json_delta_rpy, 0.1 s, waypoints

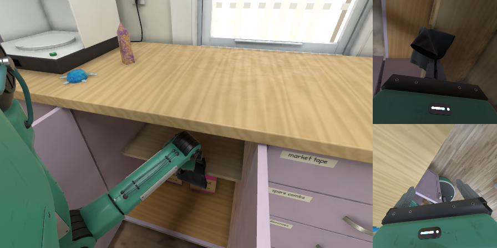R 642 -17 1081, 0 0 -100, 0 -100 0, 110. L 478 442 539, 32 38 -87, 54 68 49, 5. Camera 219 -20 1133, 36 71 -61, 88 -47 -2

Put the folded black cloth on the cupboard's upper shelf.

{"right": {"position": {"x": -0.3, "y": 0.0, "z": -0.2}}, "left": {"position": {"x": 13.2, "y": 16.9, "z": -1.9}, "rotation": {"roll": -3.0, "pitch": 2.2, "yaw": 0.0}, "grip": 0.06}}
